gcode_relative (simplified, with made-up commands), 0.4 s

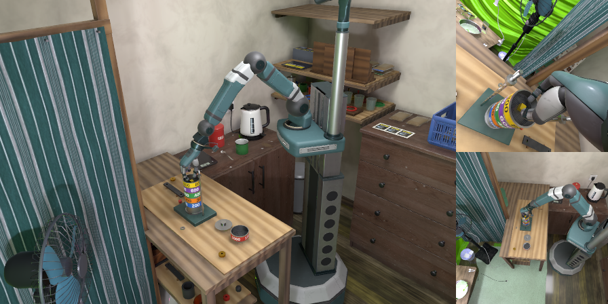R 621 181 216, -3 -9 -100, 92 39 -6, 9, tips 16 29 124, 15 65 126, 7 43 70. Base. Camera 659 1692 1116, -13 -88 -46, -98 17 -5

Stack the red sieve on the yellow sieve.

G91 G1 X-67.0 Y12.0 Z18.5 A0.9 B-0.2 C2.3 S9.7
M100 (middle) 0.1 -1.3 3.0
